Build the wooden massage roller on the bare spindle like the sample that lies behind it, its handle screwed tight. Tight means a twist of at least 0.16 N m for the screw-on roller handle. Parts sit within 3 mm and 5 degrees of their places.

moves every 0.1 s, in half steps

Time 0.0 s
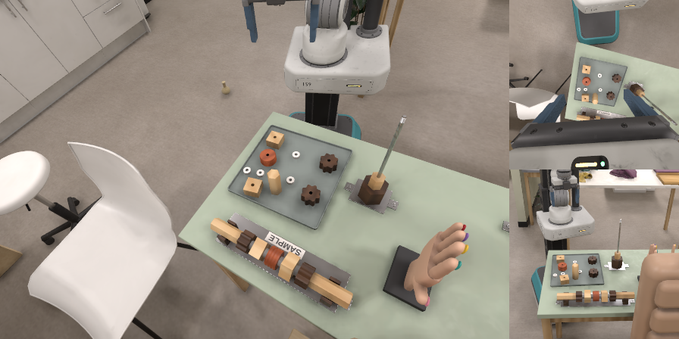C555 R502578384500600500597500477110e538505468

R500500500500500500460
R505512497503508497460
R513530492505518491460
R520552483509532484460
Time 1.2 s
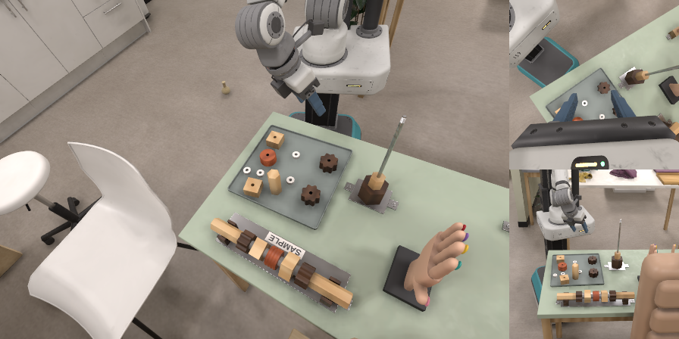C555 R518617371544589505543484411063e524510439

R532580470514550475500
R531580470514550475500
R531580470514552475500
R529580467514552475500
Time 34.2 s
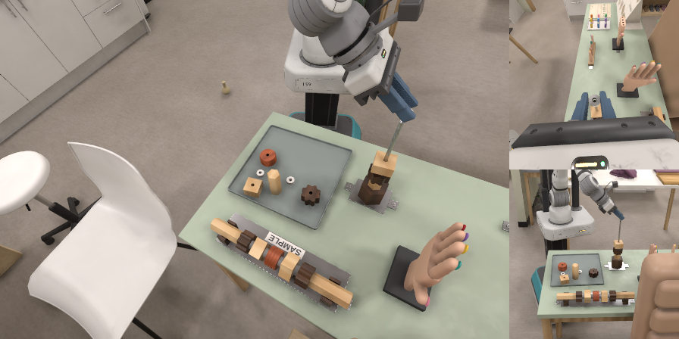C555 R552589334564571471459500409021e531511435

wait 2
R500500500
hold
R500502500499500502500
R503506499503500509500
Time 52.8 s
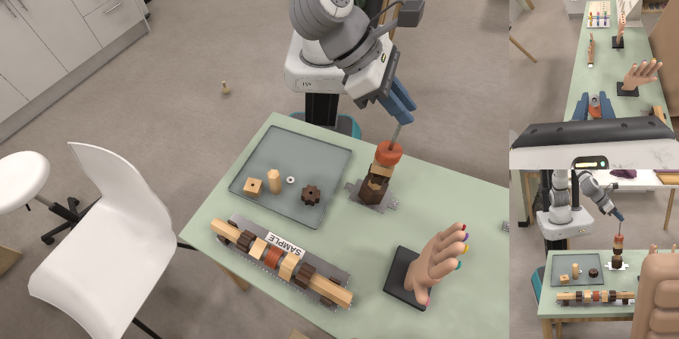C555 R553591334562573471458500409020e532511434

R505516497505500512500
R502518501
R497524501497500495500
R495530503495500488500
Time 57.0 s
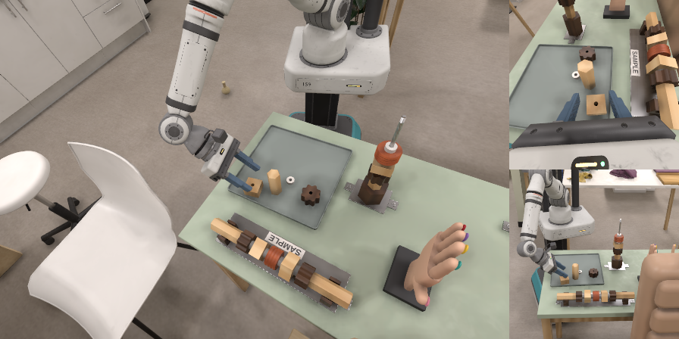C555 R477649344567570477467500406055e484545409

hold
R500500500
hold
R502502501
R500516500
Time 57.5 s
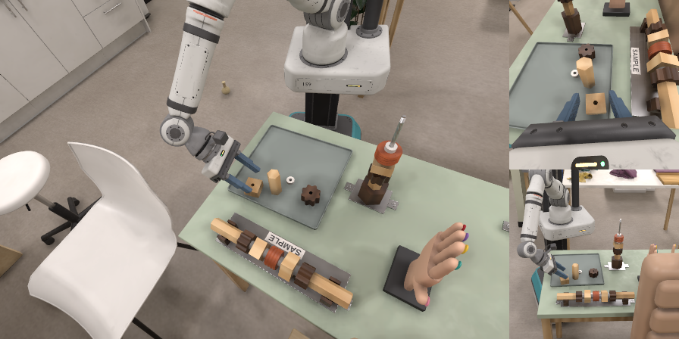C555 R477650344567571477467500406055e484545409

R499530497500502500500
R499538497
R500534500
R500520500
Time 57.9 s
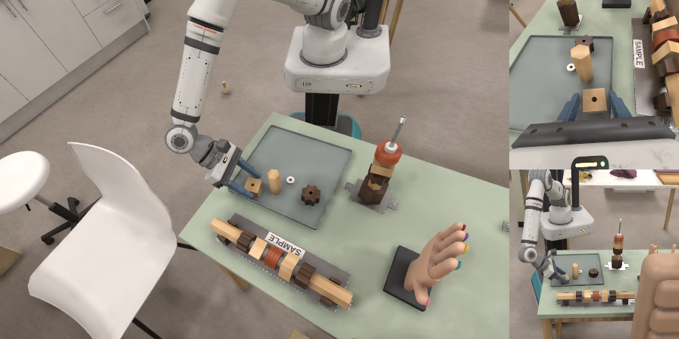C555 R477657344567571476466500406055e482549406

R500506500
hold
hold
R500500500500500500460
R500500500500500500460
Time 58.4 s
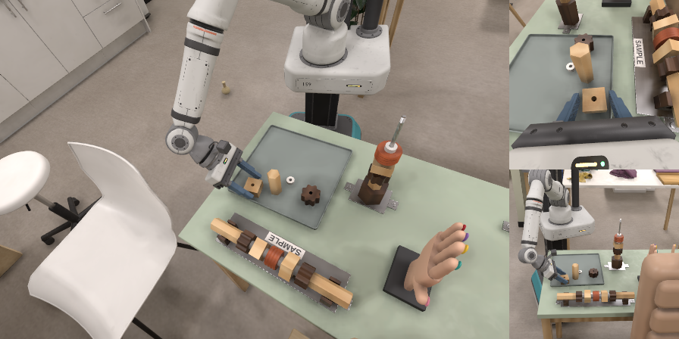C555 R477658344566571476466500406053e482550406

R500500500500500500460
R500500500500500500460
R500498500500500500460
R500498500500500500490
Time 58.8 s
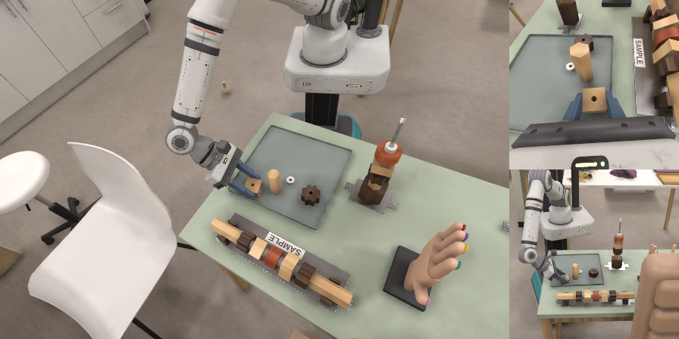C555 R477657344566571476466500406042e482550406

R500494500500500500490
R500474500500500500490
R500448500
R501426503
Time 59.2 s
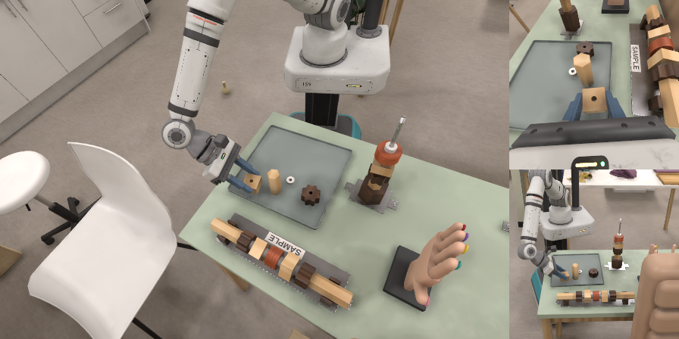C555 R477650344566571476466500406042e483547408

R501416503
R504412501
R509414499
R533416496500502500500
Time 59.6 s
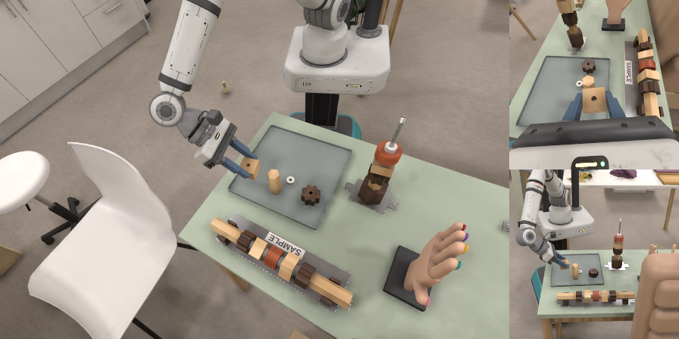C555 R478632344566571476466500406042e489537413

R559418491
R581420488500502500500
R592422487501502498500
R598422489501504498500
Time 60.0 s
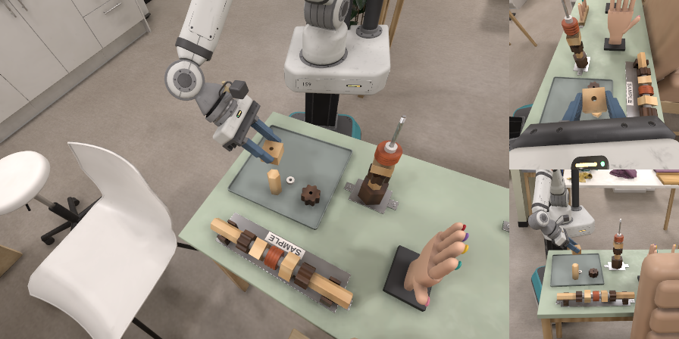C555 R496615341566571475464500407042e501526419

R600422490
R598422487498504499500
R598422487498504499500
R598422487500504500500
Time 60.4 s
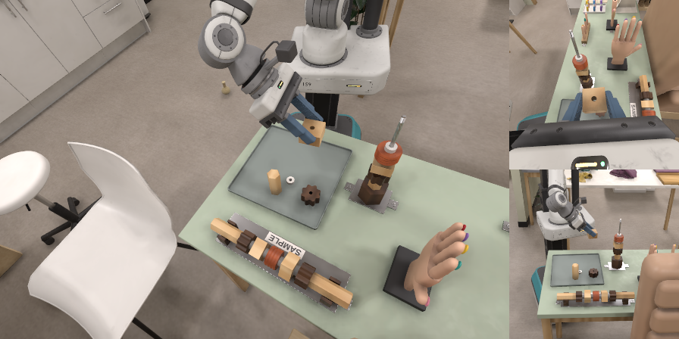C555 R519597338564571472461500408042e519515430

R598424487
R600434488501502498500
R600444488
R594460488499502497500
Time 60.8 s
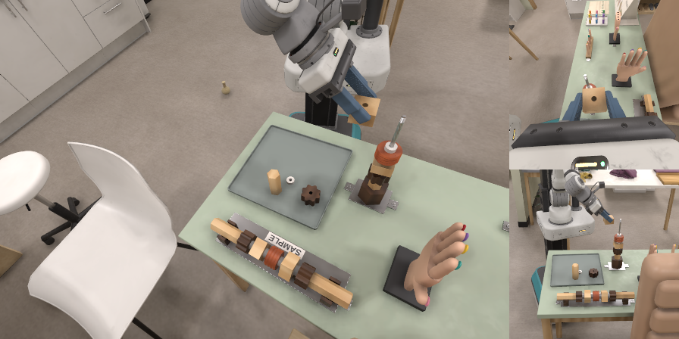C555 R538586336564571472460500409042e526511434

R585474489
R572490491500502500500
R559496493
R533500496
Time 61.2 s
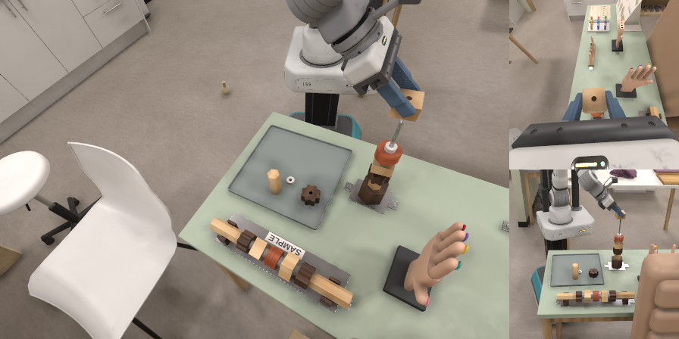C555 R552584334564571471459500409042e531510437

hold
hold
hold
R499510502
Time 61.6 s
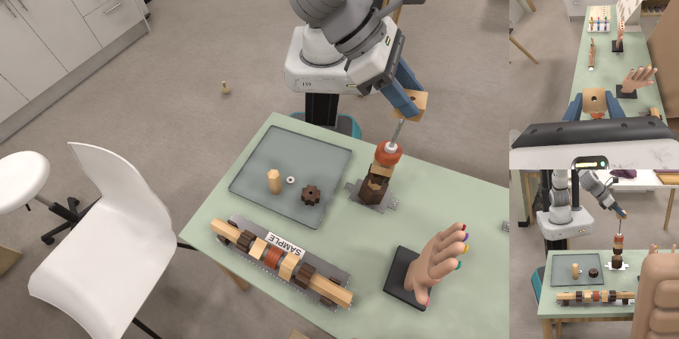C555 R553584334564571471459500409042e532510437

R499520502
R500522500
R500518500
hold
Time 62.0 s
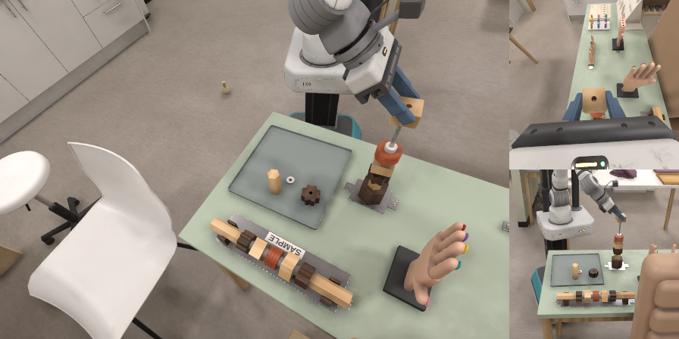C555 R553588334564571471459500409042e531511435

R500502500
hold
hold
R501506496508500502500
R502512492515500505500
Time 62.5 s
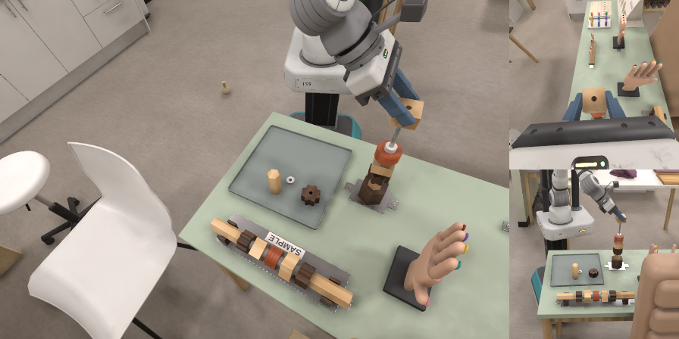C555 R553589334563573473459503409042e532511434

R502516492513500504500
R501518498504500501500
R498528506492500498500
R498540508487500496500
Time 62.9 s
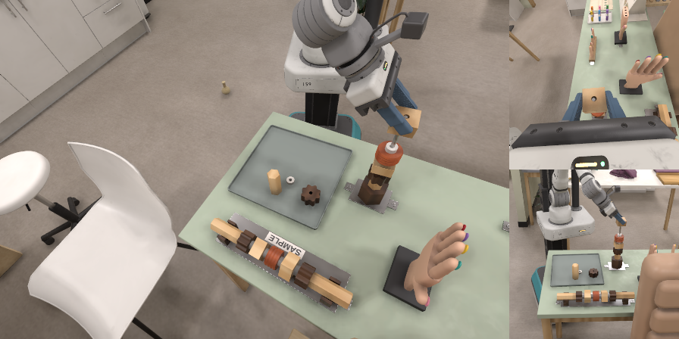C555 R553594334563573474459503409042e531512431

R496556505489500496500
R499566504494500498500
R499558502
R500536500
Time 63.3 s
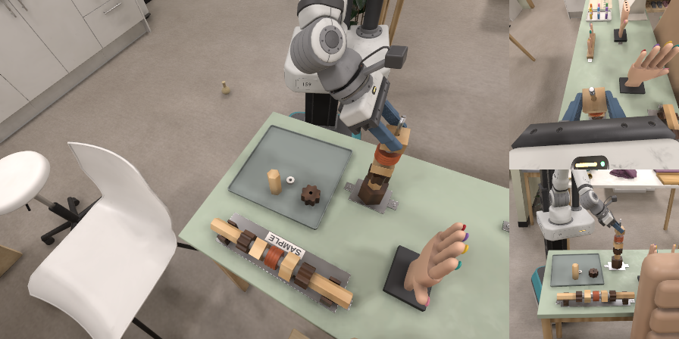C555 R553606334564571471459500409042e530514428

R499516502
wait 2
R500504500
R500504500500500500510
R500504500500500500509
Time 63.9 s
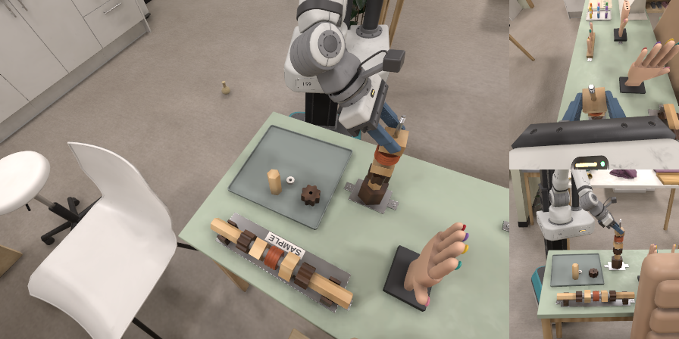C555 R552607334565570471459500409042e530514427

hold
hold
R497498503
R475492513
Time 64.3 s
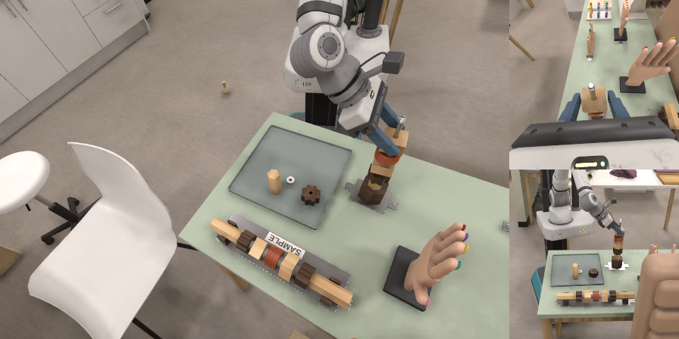C555 R552608335565571471459500409051e529514428

R447494523500504500500
R418516528500516500500
R402546530500530500500
R402574526500542500500
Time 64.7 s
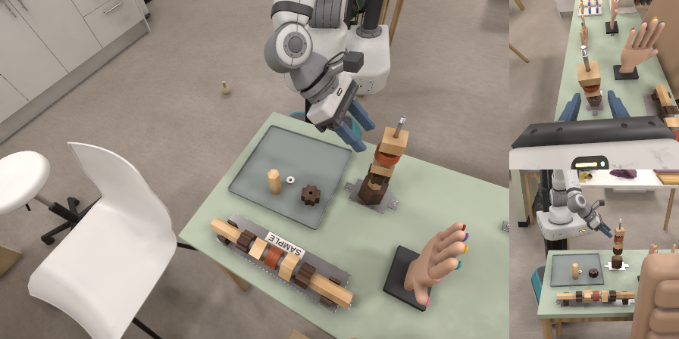C555 R537611340561570463449500414051e525513430

R408592519500550500500
R411600516502556501500
R409602517502556501500
R408600519499556502500
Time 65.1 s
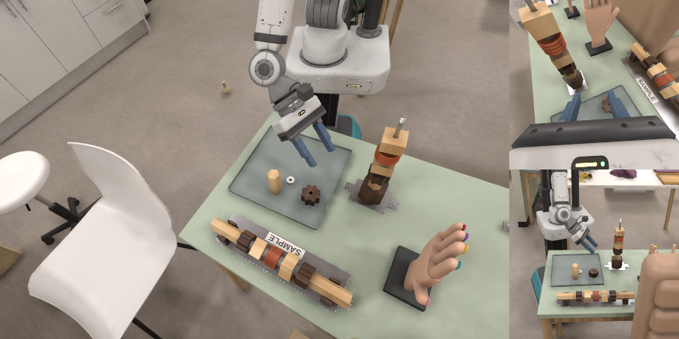C555 R517632344543570444420501440051e517516427

R411594516499552502500
R428578515501542503500
R448556511502532501500
R473528506500518500500
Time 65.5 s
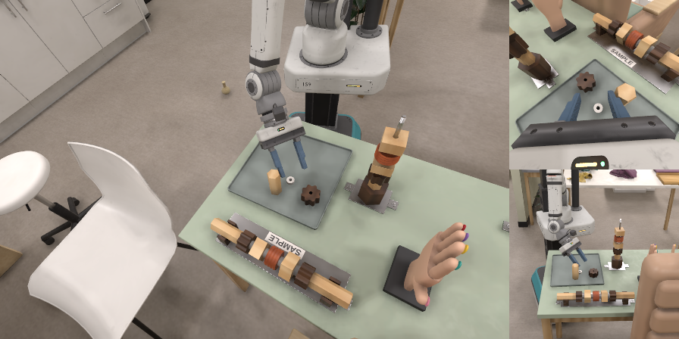C555 R502648347523571433406500467051e509522420

hold
R500500500
hold
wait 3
R503498499
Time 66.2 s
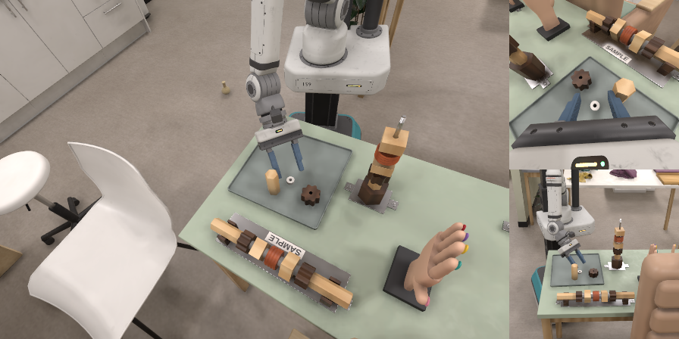C555 R501649348522571433405500470051e508523419

hold
hold
hold
R500500500500500500485
hold
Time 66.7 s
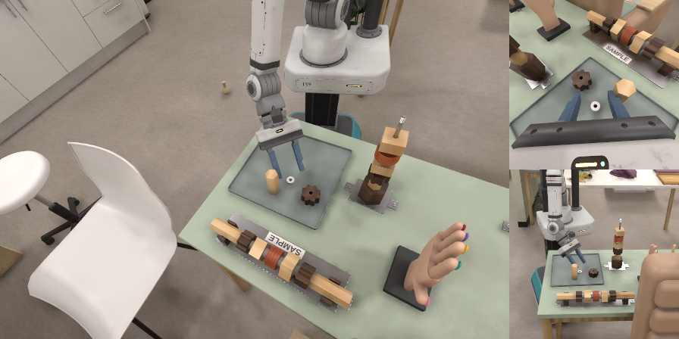C555 R501649347522571433405500470051e508523419

hold
hold
R499502502
R499514502
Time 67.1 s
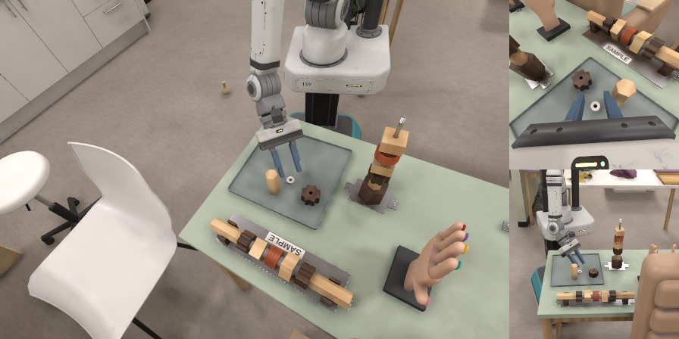C555 R501649347522571433405500470036e508523419

R501528504
R501536504
R501536504
R499532502
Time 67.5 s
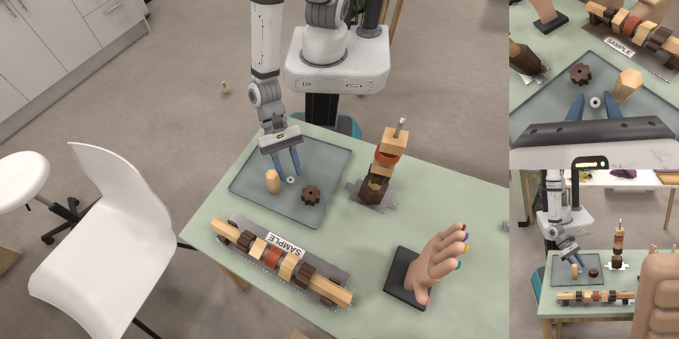C555 R501656348522571433405500470036e505527414

R500528500
R500518500
R500506500
hold
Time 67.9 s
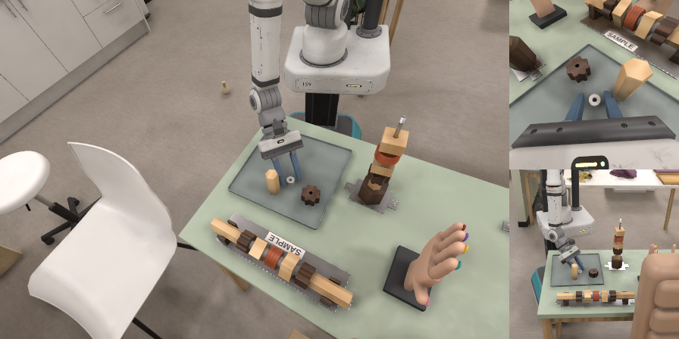C555 R501660348522571433405500470036e503530412

hold
R500500500500500500465
hold
hold
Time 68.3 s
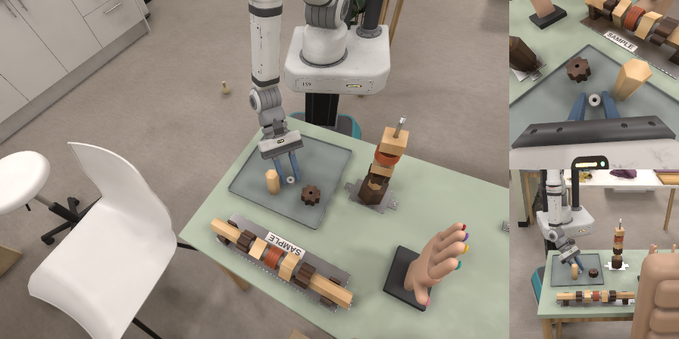C555 R501660348522571433405500470025e503530412

hold
hold
hold
R500494500
R503470499
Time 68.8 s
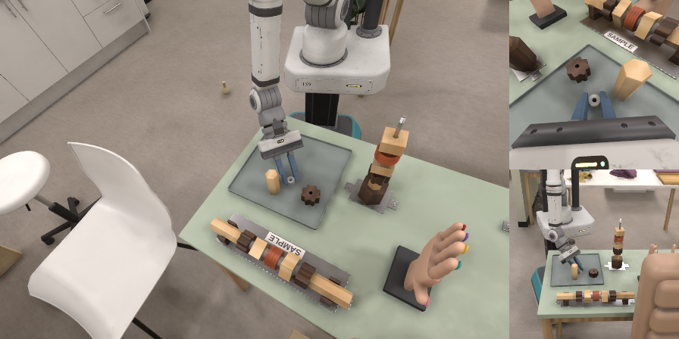C555 R501660348522571433405500470021e504530412

R509440499500494500500
R527412494500484500500
R543394489500472500500
R559384485500464500500
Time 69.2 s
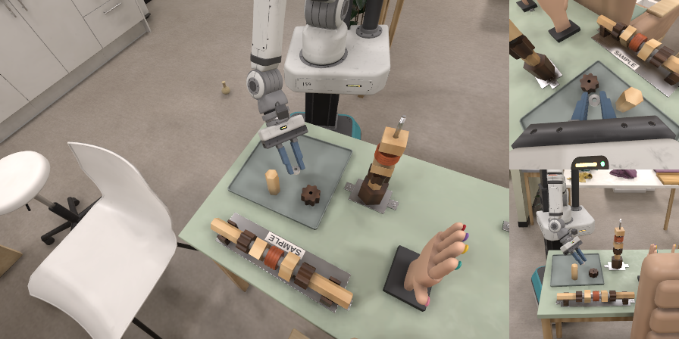C555 R508640346531571436410500456021e515517426

R566380485500458500500
R568380484500456500500
R567380486500456500500
R567382486503456499500
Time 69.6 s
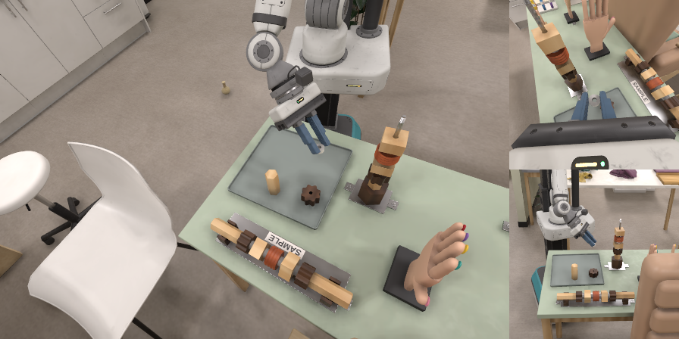C555 R520617343546571447425499434021e522512435

R567382486503454499500
R570386484500456500500
R575392482498460499500
R580418479501470498500
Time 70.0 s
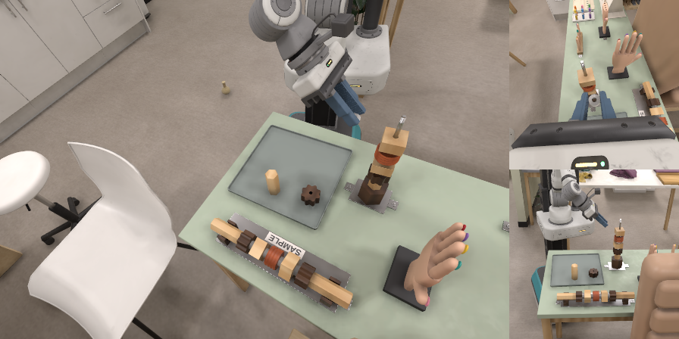C555 R535593340560571464449499414021e528510439

R579448475501480498500
R575474475499488497500
R563490480
R535498488
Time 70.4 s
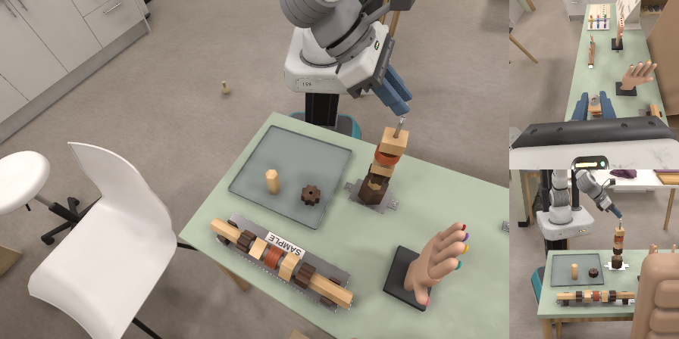C555 R551586335564571471458500409021e531510436

R512500495500500500500
hold
hold
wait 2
R497500501
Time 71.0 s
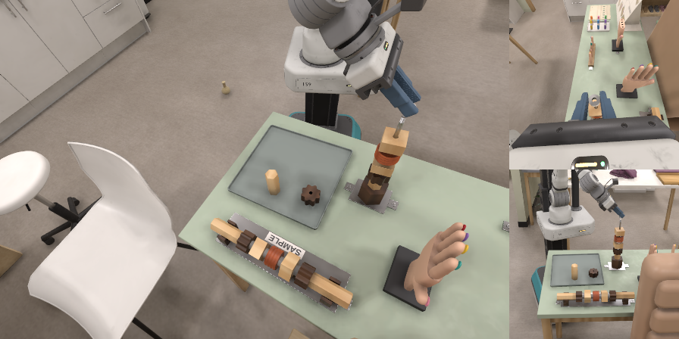C555 R553586334564571471458500409021e532510436

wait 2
R500500500
hold
R500502500
R500510500
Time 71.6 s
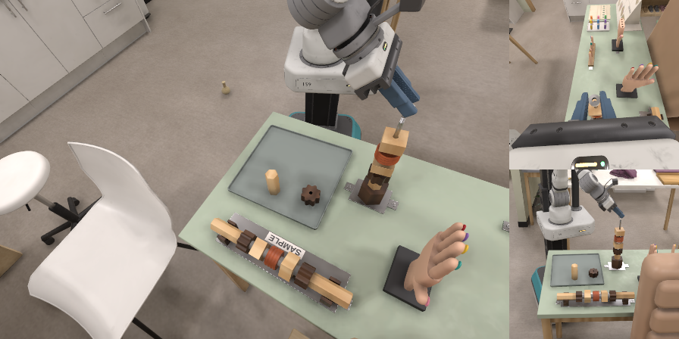C555 R552586334564571471458500409021e532510436

R500520500
R500522500
R500518500
hold
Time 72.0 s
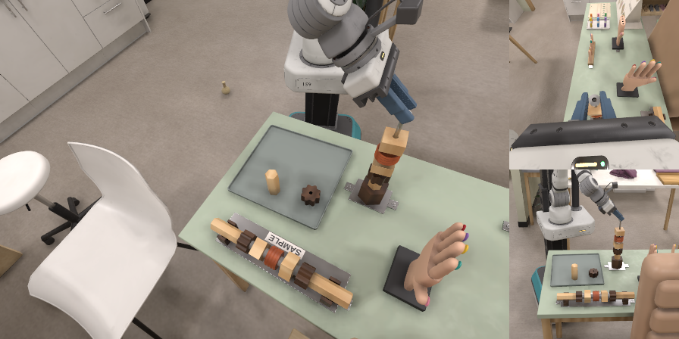C555 R552590334564571471458500409021e531511435

hold
R500500500
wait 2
R503506499503500509500
R505512497507500517500
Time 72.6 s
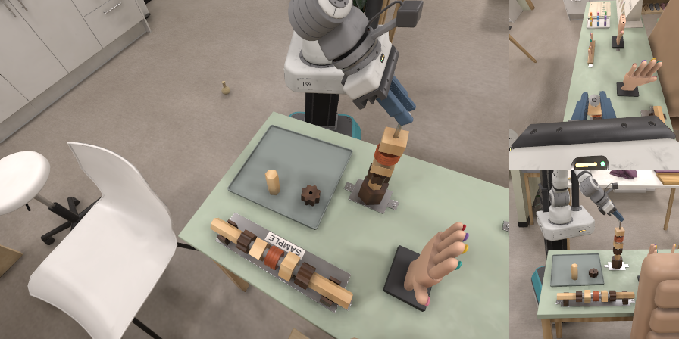C555 R552591334563572471458500409021e532511434

R505516497507500513500
R502518501
R497522501497500495500
R496526501495500490500
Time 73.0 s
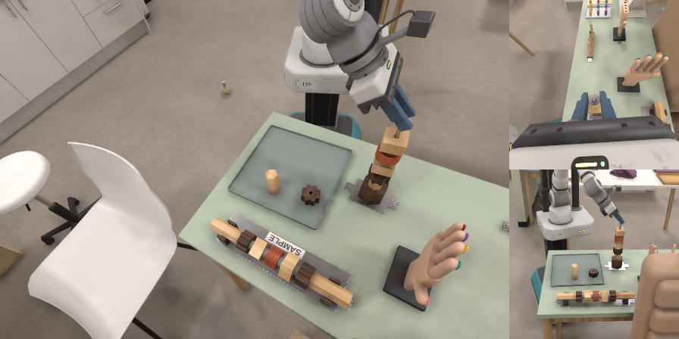C555 R553595334560576473459500409021e532511433

R495532503495500488500
R497532503497500491500
R499528502497500495500
R500520500
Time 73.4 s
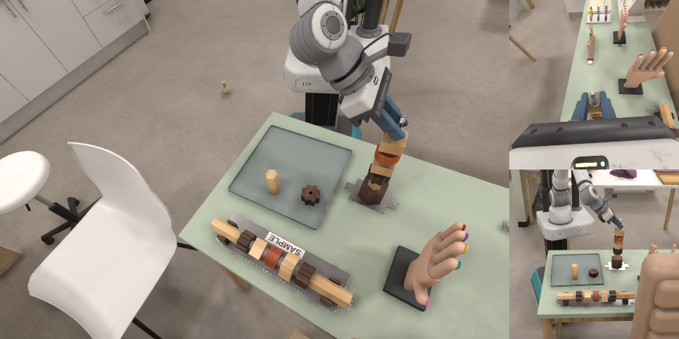C555 R552601334564571471459500409021e530513430

R500512500
hold
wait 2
R500502500500500500540
R500502500500500500540
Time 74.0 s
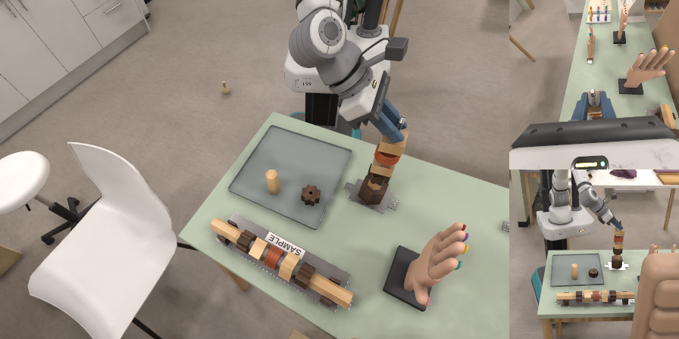C555 R552602334565570470459500409021e530513429

R500504500501500503540
R500502500501500503539
R502500501500500500500
hold
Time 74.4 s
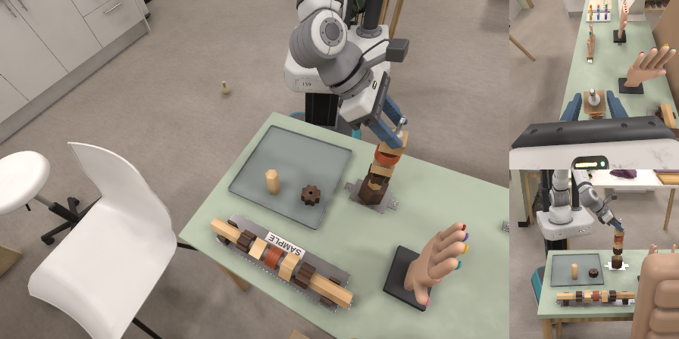C555 R552603334564571471459500409051e530513429

R500498500
hold
R486496506
R459494518
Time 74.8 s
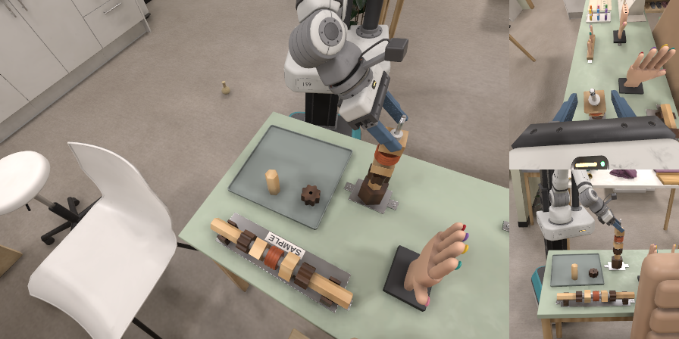C555 R551603335564571471459500409063e530513429

R438504524500490500500
R430526524500470500500
R435552513500454500500
R448568505500444500500
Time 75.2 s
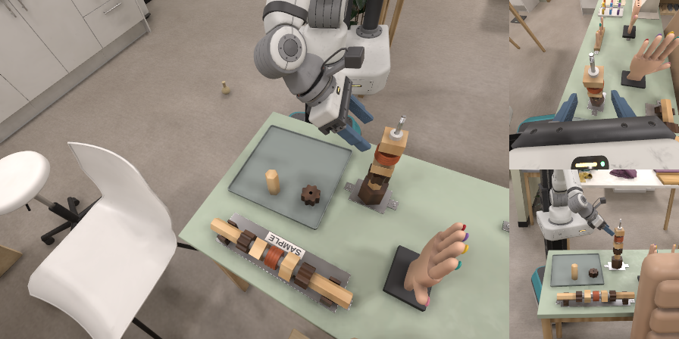C555 R538608339569571483476500403063e523517423

R460572500500440500500
R463574497502440501500
R463574499500442500500
R461574498500442500500
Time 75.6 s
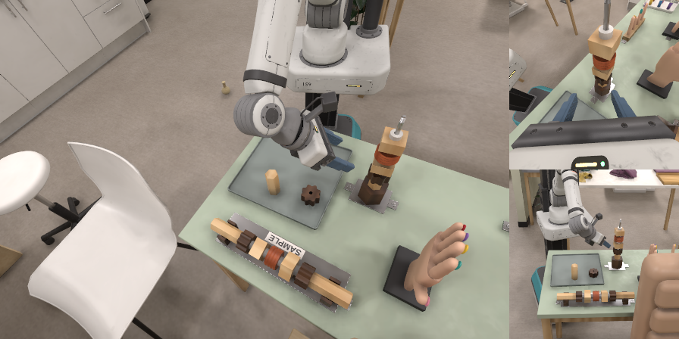C555 R529623339570570514520500402063e515532404

R461572498499440502500
R459574496499440502500
R459572497500442500500
R459572497500442500500
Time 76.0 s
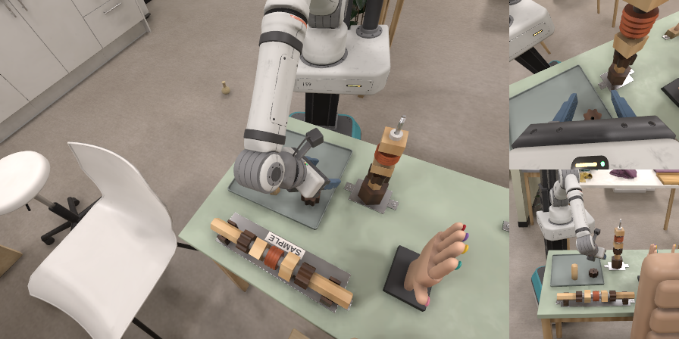C555 R520638338557570542560500420063e512550389

R461562496499448502500
R470548497499460502500
R482528498500476500500
R494512500500490500500
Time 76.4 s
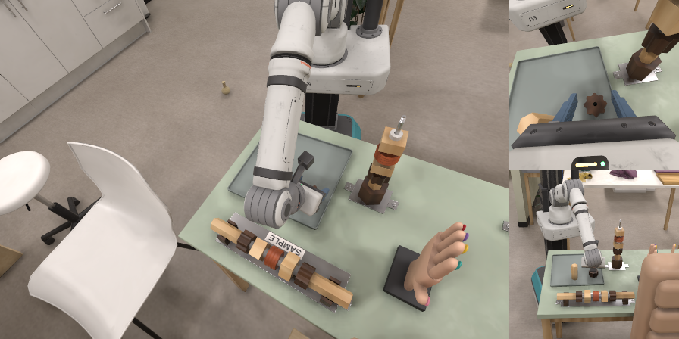C555 R514649338542570557581500441063e513562381

hold
hold
hold
hold
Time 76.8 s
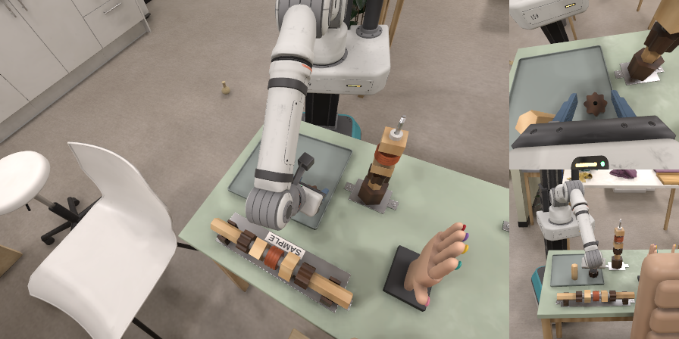C555 R514649337541571558581500442063e513562381

R501516498500502500500
R499532496500504500500
R499540497
R500534500
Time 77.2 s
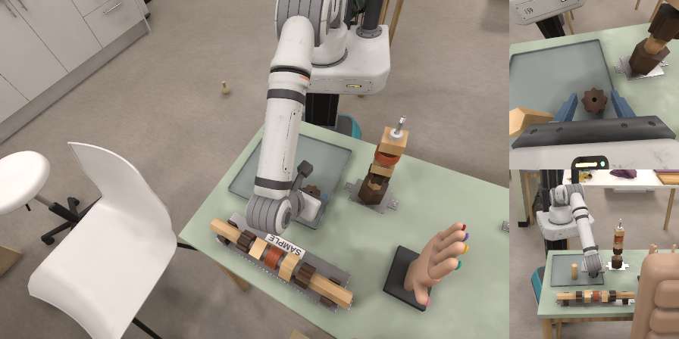C555 R514656337542571557580500441063e512566380

R502520501
R500508500
hold
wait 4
R502498501
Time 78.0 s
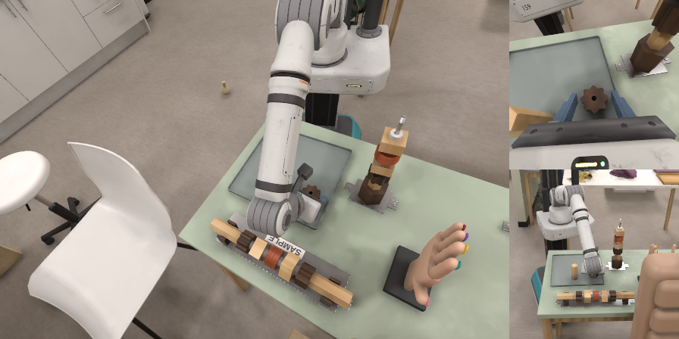C555 R514657337542571557580500441063e512567379

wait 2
R500500500
hold
R500500500500500500460
R500500500500500500460
R500500500500500500460
